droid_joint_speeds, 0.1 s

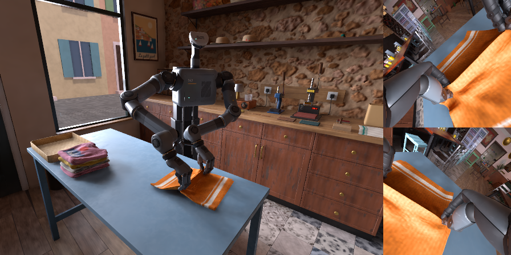R joints 35 65 -56 91 74 -34 -5, 616 -301 59, 0 0 -100, 83 55 0, 0, tips 16 40 123, 24 49 124, 6 51 124, -13 48 121. L joints 49 0 -82 72 14 -92 113, 498 -135 29, -1 0 -100, -90 -44 1, 0, tips 16 -38 124, 24 -53 125, 6 -53 125, -13 -47 121. Torso joints 727. Base. Camera 1319 -581 562, -87 39 -30, 40 92 2

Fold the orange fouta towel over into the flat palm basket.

[0.03, 0.14, 0.08, 0.15, 0.08, -0.11, 0.03, 1.00, 0.000, 0.000, 0.000, 0.000, 0.000, 0.000, 0.000, 0.000, 0.000, 0.000, 0.000, 0.000, 0.06, 0.05, 0.15, 0.21, 0.03, -0.20, -0.10, 1.00, 0.000, 0.000, 0.000, 0.000, 0.000, 0.000, 0.000, 0.000, 0.000, 0.000, 0.000, 0.000, 0.001, 0.000, 0.000, 0.00]
